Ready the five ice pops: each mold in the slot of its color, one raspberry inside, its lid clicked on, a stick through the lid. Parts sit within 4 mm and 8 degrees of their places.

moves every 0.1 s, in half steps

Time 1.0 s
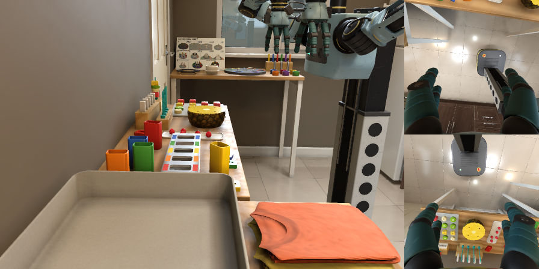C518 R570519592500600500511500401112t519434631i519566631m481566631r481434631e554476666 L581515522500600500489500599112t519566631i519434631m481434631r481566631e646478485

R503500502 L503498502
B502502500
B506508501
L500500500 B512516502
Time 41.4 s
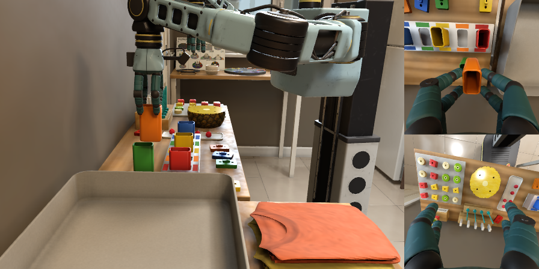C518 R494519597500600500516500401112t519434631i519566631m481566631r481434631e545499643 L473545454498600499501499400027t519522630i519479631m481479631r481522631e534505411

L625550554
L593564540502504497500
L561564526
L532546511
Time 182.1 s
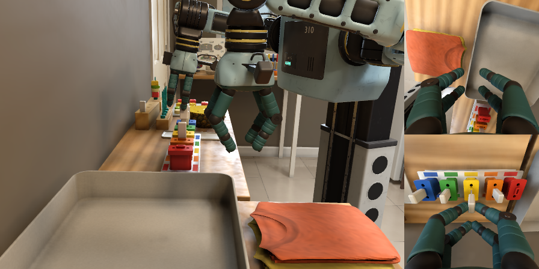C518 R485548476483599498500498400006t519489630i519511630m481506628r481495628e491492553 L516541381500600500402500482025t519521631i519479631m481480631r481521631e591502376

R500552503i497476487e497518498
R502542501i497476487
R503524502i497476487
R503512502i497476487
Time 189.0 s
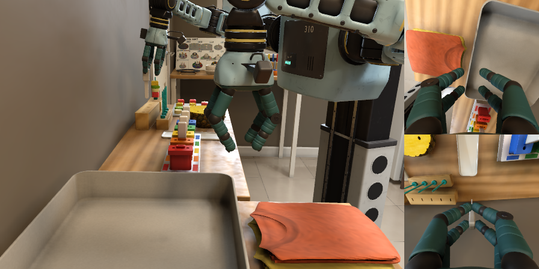C518 R461533538482598501493500400000t518494630i519507630m481513631r481488631e511496604 L516541381500600500402500482025t519521631i519479631m481480631r481521631e591502376

R558468346498496499500e435454406
R556472345
R557476343498496499500
R557482343
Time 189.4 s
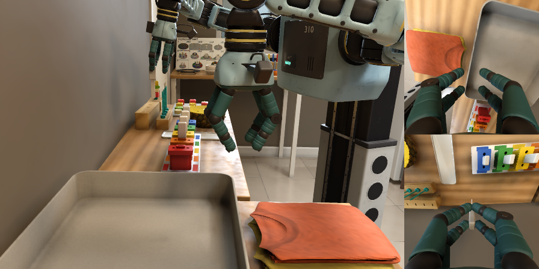C518 R469529516482598502495501400000t518494630i519507630m481513631r481488631e500488587 L516540381500600500402500482025t519521631i519479631m481480631r481521631e591502376

R559486342e458466366
R559490342498498499500e468470359
R559492342497496500500e480474353
R556498342e491482351
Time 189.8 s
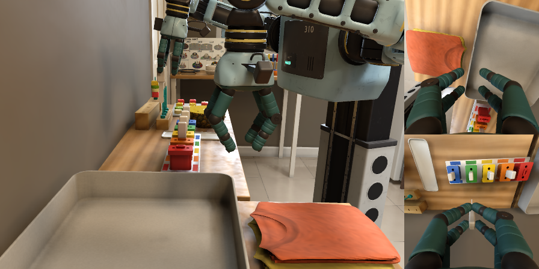C518 R478527490482598502496501400000t518494630i519507630m481513631r481488631e494483565 L516541381500600500402500482025t519521631i519479631m481480631r481521631e591502376

R556502342497496500500e504488348
R557510343e517496348
R556520345497496500500e528504349
R555536354497496500500e537516358
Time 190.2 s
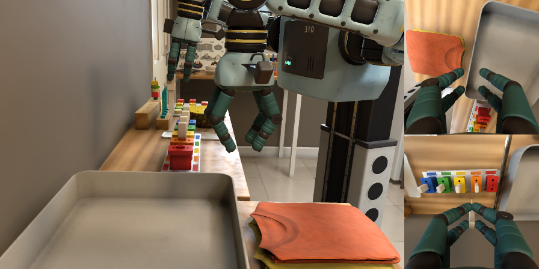C518 R488528461482598502498502400000t518494630i519507630m481513631r481488631e496481540 L516541381500600500402500482025t519521631i519479631m481480631r481521631e591502376

R548552369497496500500e541526371
R535562406
R522564444
R508548476
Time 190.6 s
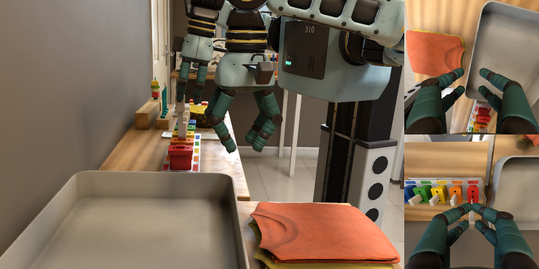C518 R494537446483598502499502400000t518494630i519507630m481513631r481488631e502485523 L516541381500600500402500482025t519521631i519479631m481480631r481521631e591502376

R503526492
hold
hold
hold
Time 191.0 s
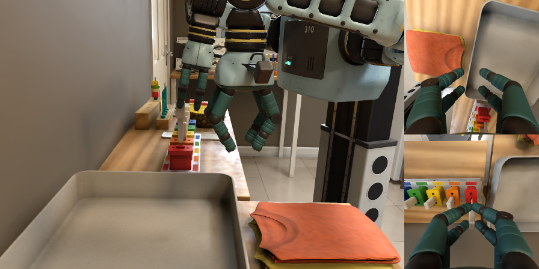C518 R494540445482598501500500400000t518494630i519507630m481513631r481488631e502487521 L516540381500600500402500482025t519521631i519479631m481480631r481521631e591502376

hold
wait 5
R501500506
hold
hold
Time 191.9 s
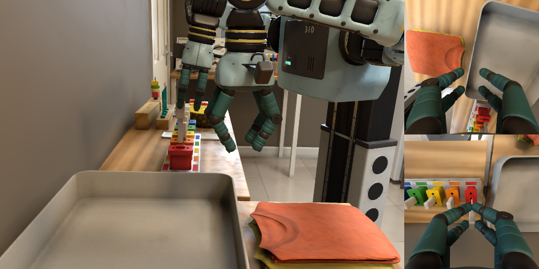C518 R494540445482598500500500400000t518494630i519507630m481513631r481488631e502487522 L516541381500600500402500482025t519521631i519479631m481480631r481521631e591502376

R501498506
hold
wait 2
R501500506500496500500
R502502507500494500500
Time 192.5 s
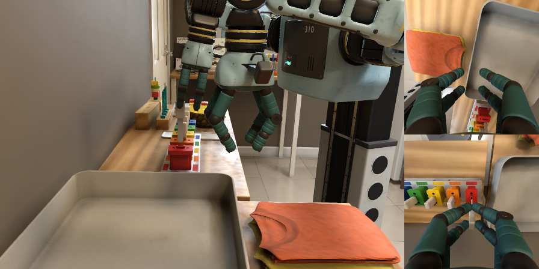C518 R494540445482598500500500400000t518494630i519507630m481513631r481488631e501487522 L516541381500600500402500482025t519521631i519479631m481480631r481521631e591502376

R502506507500494500500
R504510505
R502514504
R502514504
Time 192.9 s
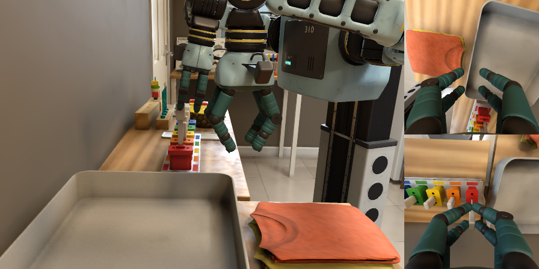C518 R494542446482598500503501400000t518494630i519507630m481513631r481488631e501488523 L516541381500600500402500482025t519521631i519479631m481480631r481521631e591502376

R500510503
hold
hold
hold
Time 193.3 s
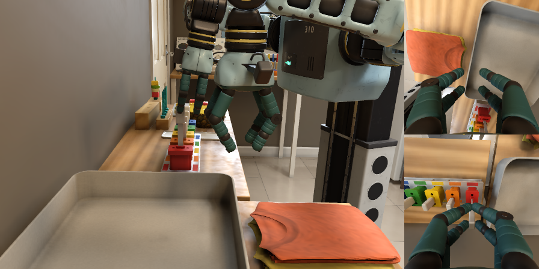C518 R494543446482598500503501400000t518494630i519507630m481513631r481488631e501489523 L516541381500600500402500482025t519521631i519479631m481480631r481521631e591502376

R502522504
R502544504
R502560504
R503560502
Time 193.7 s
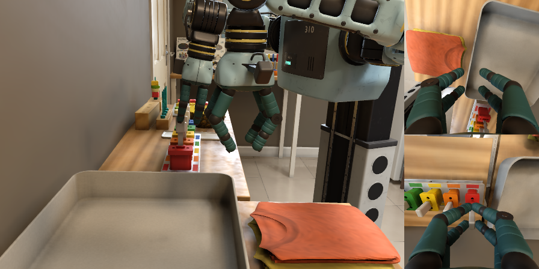C518 R494550446482598500503501400000t518494630i519507630m481513631r481488631e500491523 L516541381500600500402500482025t519521631i519479631m481480631r481521631e591502376

R502552501e499520494
R503540502
R502524504
R502512504
